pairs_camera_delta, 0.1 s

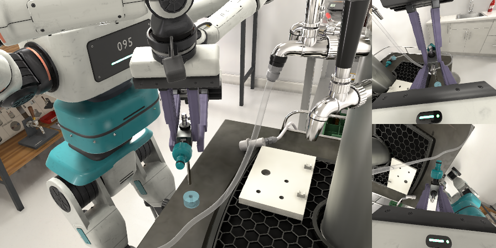R -1 15 586, 9 72 69, -99 1 12, 26. L 1 37 609, -6 84 -53, -99 1 13, 40. Base. Camera 1417, -7 -84 -54

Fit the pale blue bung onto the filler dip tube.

R: position x=-1 y=-16 z=-10 rotation rx=+0.0 ry=+0.0 rz=-0.1 grip=-26 | L: position x=-1 y=-16 z=-10 rotation rx=-0.1 ry=+0.0 rz=+0.0 | base forward=+0 left=+0 turn_left=+0.0
